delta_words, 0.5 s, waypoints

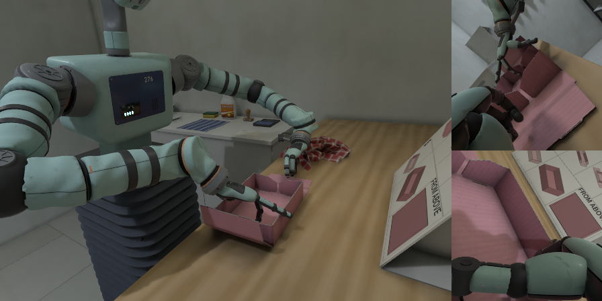R 22 353 489, 8 100 -3, 99 -8 -8, 81, tips 82 -19 65, 18 56 105, 5 130 84. L 168 368 725, -15 94 -31, 42 34 84, 30, tips 12 -10 91, 13 -68 91, 5 -37 62. Base. Camera 376, -3 34 94, 100 8 0

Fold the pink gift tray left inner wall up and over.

R left 1 down 7 tipleft 1t497499503i500500500m505492508 L left 6 down 3 near 10 tipaway 0 open 1t500500500i500500500m500500501 B500500500
